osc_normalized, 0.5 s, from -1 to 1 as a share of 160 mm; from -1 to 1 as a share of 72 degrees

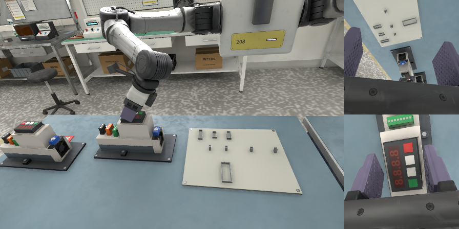R 507 -440 160, 0 -57 -82, -100 0 0, 54. L 598 60 372, 3 -8 -100, 90 -43 6, 94. Base. Camera 959 -200 476, -79 -19 -58, -16 98 -11

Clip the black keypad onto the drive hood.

[-0.276, 0.140, 0.417, 0.000, 0.000, 0.000, -0.82, 0.000, 0.000, 0.000, 0.000, 0.000, 0.000, -1.00, 0.000, 0.000, 0.000]
